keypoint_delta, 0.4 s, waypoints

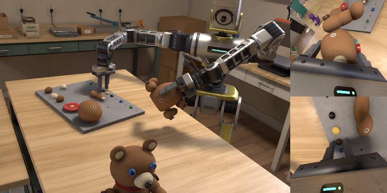R -168 586 1413, 0 100 0, -75 0 -66, 29. L 122 470 1085, -84 55 -5, 37 64 67, 98. Base. Camera 625, 3 40 92, 100 -8 0

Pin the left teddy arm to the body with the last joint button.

R500508501500500498500500498 L500500499496493494504505508 B500500500
